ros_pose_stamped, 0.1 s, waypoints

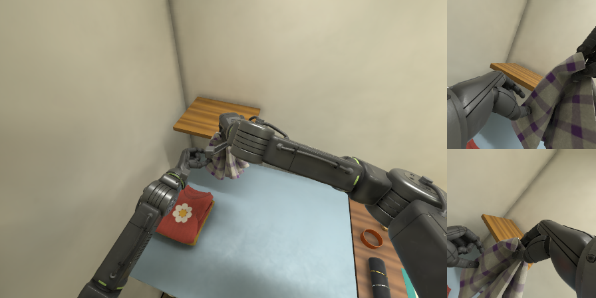R 554 45 428, 37 16 -92, 87 27 40, 0, tips 13 30 106, 18 44 106, 3 41 106, -11 39 103, -23 39 92. L 552 100 337, 55 -75 -37, -83 -53 -17, 11, tips 13 -23 105, 13 -56 105, 5 -36 61, -8 -34 52, -18 -33 47. Base. Camera 134 8 810, 69 6 -72, 9 -100 0
right_pose: {position: {x: 0.5544, y: 0.0453, z: 0.4282}, orientation: {x: 0.576, y: 0.791, z: 0.176, w: 0.106}}
right_gripper: {position: 0.0000}
right_thumb: {thumb_x: 0.0135, thumb_y: 0.0300, thumb_z: 0.1059}
right_index: {index_x: 0.0176, index_y: 0.0435, index_z: 0.1057}
right_middle: {middle_x: 0.0031, middle_y: 0.0410, middle_z: 0.1063}
right_ring: {ring_x: -0.0107, ring_y: 0.0386, ring_z: 0.1026}
right_little: {little_x: -0.0231, little_y: 0.0394, little_z: 0.0920}
left_pose: {position: {x: 0.5522, y: 0.1003, z: 0.3371}, orientation: {x: 0.702, y: -0.437, z: 0.523, w: 0.207}}
left_gripper: {position: 0.0106}
left_thumb: {thumb_x: 0.0125, thumb_y: -0.0229, thumb_z: 0.1047}
left_index: {index_x: 0.0130, index_y: -0.0557, index_z: 0.1054}
left_middle: {middle_x: 0.0053, middle_y: -0.0365, middle_z: 0.0613}
left_ring: {ring_x: -0.0081, ring_y: -0.0343, ring_z: 0.0524}
left_little: {little_x: -0.0182, little_y: -0.0332, little_z: 0.0469}
base: {forward: 0.0000, left: 0.0000, turn_left: 0.000}

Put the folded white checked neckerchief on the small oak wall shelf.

right_pose: {position: {x: 0.5543, y: 0.0451, z: 0.4282}, orientation: {x: 0.576, y: 0.791, z: 0.176, w: 0.106}}
right_thumb: {thumb_x: 0.0137, thumb_y: 0.0433, thumb_z: 0.1019}
right_index: {index_x: 0.0169, index_y: 0.0359, index_z: 0.1027}
right_middle: {middle_x: 0.0035, middle_y: 0.0353, middle_z: 0.1033}
right_ring: {ring_x: -0.0106, ring_y: 0.0395, ring_z: 0.1023}
right_little: {little_x: -0.0231, little_y: 0.0392, little_z: 0.0920}
left_pose: {position: {x: 0.5527, y: 0.0958, z: 0.3366}, orientation: {x: 0.705, y: -0.437, z: 0.521, w: 0.203}}
left_gripper: {position: 0.0117}
left_thumb: {thumb_x: 0.0127, thumb_y: -0.0226, thumb_z: 0.1047}
left_index: {index_x: 0.0126, index_y: -0.0559, index_z: 0.1056}
left_middle: {middle_x: 0.0052, middle_y: -0.0362, middle_z: 0.0612}
left_ring: {ring_x: -0.0081, ring_y: -0.0343, ring_z: 0.0533}
left_little: {little_x: -0.0182, little_y: -0.0335, little_z: 0.0468}
base: {forward: -0.0002, left: -0.0004, turn_left: -0.001}
